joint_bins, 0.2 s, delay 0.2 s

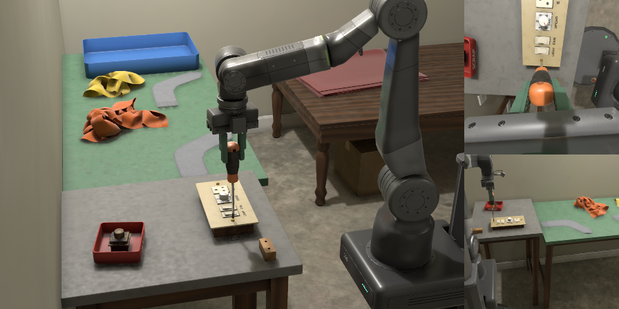R joints 9 16 88 0 76 73, 452 -129 216, 1 0 -100, -99 -14 -1, 31. Torso joints 385. Base. Camera 758 1290 960, -19 -87 -45, -98 22 -1

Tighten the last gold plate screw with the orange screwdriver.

128 129 127 128 129 40 50 128 128 128 128
